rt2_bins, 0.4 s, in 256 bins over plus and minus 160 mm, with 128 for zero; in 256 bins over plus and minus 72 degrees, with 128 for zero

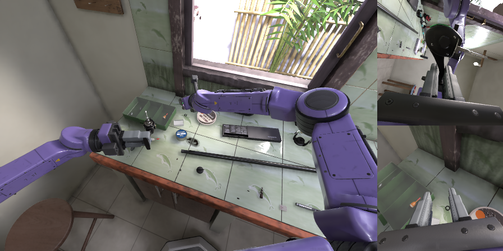R 724 -85 116, 75 25 -61, 30 -95 -1, 34. L 437 71 240, -9 -100 -1, 13 -2 99, 14. Base. Head -9 50. Camera 126 -11 658, 63 -10 -77, -15 -99 0

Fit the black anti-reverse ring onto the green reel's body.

0 135 129 83 126 130 121 163 128 128 128 128 128 128 255 128 128 128 128 128
